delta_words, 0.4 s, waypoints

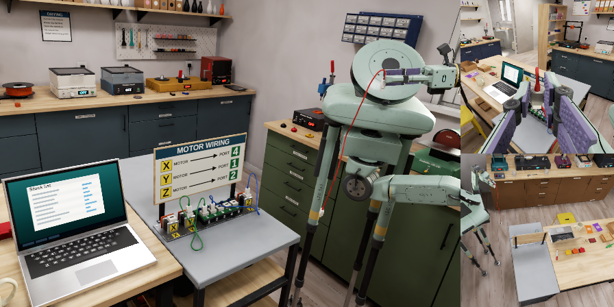R 464 129 965, -96 17 23, 23 0 97, 17. Base. Camera 704, 3 38 92, 100 -9 0

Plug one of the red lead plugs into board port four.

R right 0 close 17 B500500500
